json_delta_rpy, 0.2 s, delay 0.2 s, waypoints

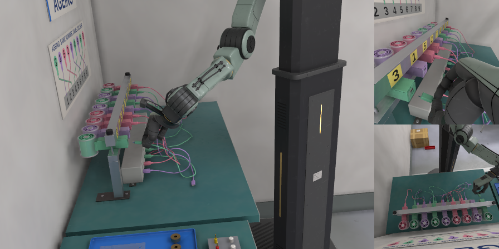R 37 591 155, 29 44 -85, 86 -51 3, 0, tips 23 46 128, 25 65 131, 8 54 76, -14 51 68. Base. Camera -1086 1090 713, 80 -47 -38, -53 -84 -7

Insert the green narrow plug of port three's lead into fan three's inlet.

{"arm": {"position": {"x": 2.8, "y": 0.6, "z": 0.0}, "thumb": {"thumb_x": 0.1, "thumb_y": 3.3, "thumb_z": -1.9}, "index": {"index_x": 0.7, "index_y": -3.9, "index_z": -2.1}, "middle": {"middle_x": 0.4, "middle_y": 0.0, "middle_z": -0.8}, "ring": {"ring_x": -0.2, "ring_y": 0.2, "ring_z": 0.2}}, "base": {"forward": 0.1, "left": 0.0, "turn_left": 0.0}}
